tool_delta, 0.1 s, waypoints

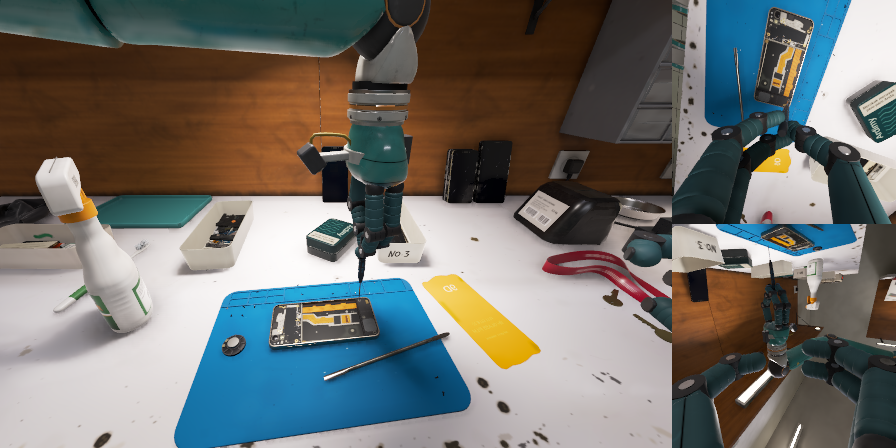R 220 115 142, -87 0 49, -49 1 -87, 33, tips 0 -26 130, 12 25 131, -12 24 131. L 40 176 274, -1 100 1, -32 -1 95, 0, tips 0 9 145, 12 -7 147, -12 3 143. Base. Head -1 29. Camera 1047, 0 48 88, 100 0 0

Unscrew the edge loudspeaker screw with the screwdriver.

R500500500500500500501t500500500i500500500m500500500 L507502500500499604500t500489495i500517492m500503499 B501501500 E500497
